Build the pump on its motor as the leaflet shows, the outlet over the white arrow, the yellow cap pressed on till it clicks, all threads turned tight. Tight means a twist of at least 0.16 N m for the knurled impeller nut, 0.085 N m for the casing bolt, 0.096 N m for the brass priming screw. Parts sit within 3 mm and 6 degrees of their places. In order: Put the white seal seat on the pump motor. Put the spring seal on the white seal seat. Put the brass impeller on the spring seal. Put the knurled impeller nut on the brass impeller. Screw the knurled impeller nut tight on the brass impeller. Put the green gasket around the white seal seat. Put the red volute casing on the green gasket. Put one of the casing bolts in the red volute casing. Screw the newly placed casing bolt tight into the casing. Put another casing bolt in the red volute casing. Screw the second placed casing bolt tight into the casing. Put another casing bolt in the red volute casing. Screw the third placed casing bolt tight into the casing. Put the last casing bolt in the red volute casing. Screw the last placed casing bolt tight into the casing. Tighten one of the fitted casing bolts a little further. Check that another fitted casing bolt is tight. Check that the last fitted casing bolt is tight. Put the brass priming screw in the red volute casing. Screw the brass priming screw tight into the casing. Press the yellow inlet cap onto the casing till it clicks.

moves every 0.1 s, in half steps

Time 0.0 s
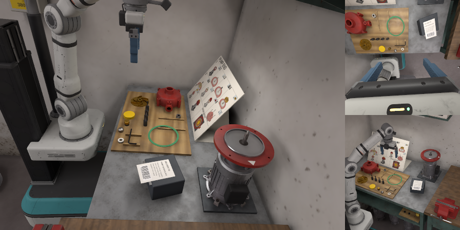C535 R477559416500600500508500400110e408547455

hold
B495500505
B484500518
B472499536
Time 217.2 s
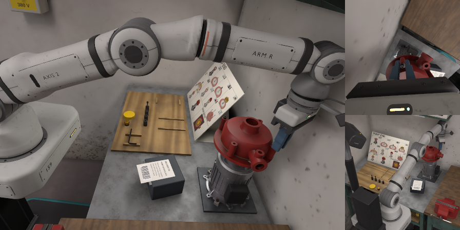C535 R580587352500600501424500435013e488533359

R503498505500390500500
R503500505500390500500
R501500506500400500486
R499500504500438500500
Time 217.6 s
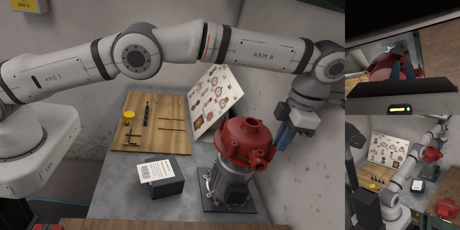C535 R581587353499600501494501400013e489535360

R500498502500478500500
hold
R498498498498500500500
hold
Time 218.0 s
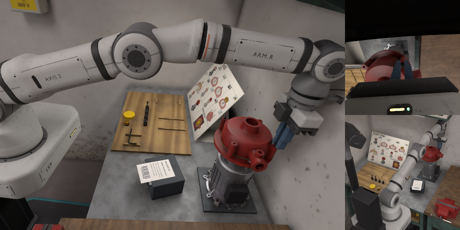C535 R581586354499600500504501400009e489535360

R499498496500508500500
R499500494500546500500
R500500492500586500500
R498500491500604500500
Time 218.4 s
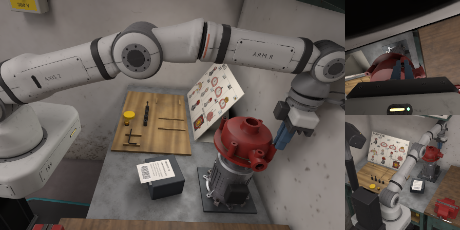C535 R581586353500600501472501404009e489535360

R498500491498610500500
R495500493498610500500
R495500493500610500500
R495500495500610500500
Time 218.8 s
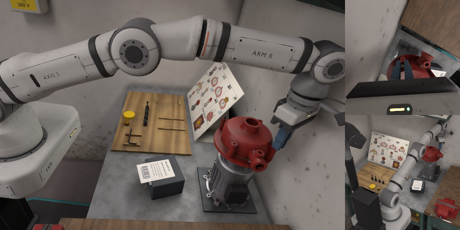C535 R580587352500600501411500454009e488533359

R495500495500602500510
R496500497500564500505
R498500498500524500500
hold
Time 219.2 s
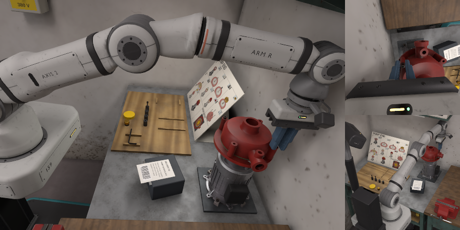C535 R580587352500600501400500501014e487532359

R500498500498494500500
R502498500498456500500
R504500501500416500500
R504500501500398500500
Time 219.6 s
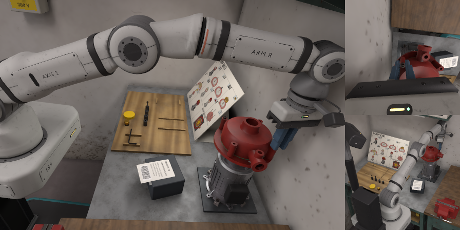C535 R580587352500600500405500469014e488532359

R504500503500394500500
R503498505500392500500
R503500505500392500500
R501500504500394502500
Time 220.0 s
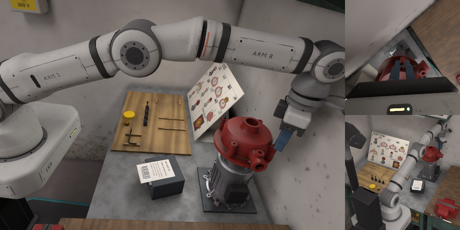C535 R581587353500600500456500410014e489534359

R501500506500402502486
R499500504500438500500
hold
hold
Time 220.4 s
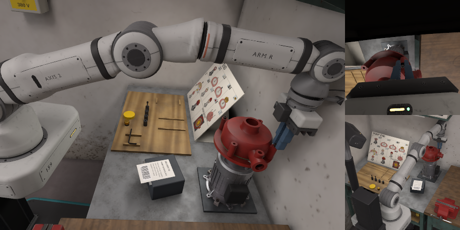C535 R581587354500600500503500400009e489535360

R499496496500508500500
R499498494500544500500
R498498491500584500500
R498498491500604500500
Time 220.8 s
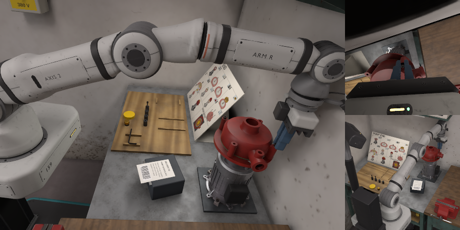C535 R581587353500600501472500404009e489535360

R496498491500608500500
R495498493500608500500
R495498493500608500500
R495498495500608500500
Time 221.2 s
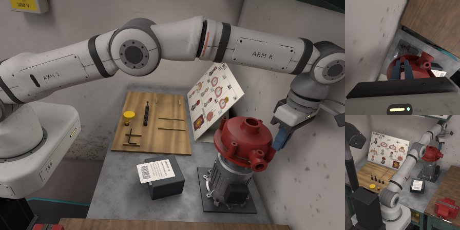C535 R580587352500600501411500453009e488533359

R495498495500600500510
R496498497500562500505
R498498498498522500500
hold
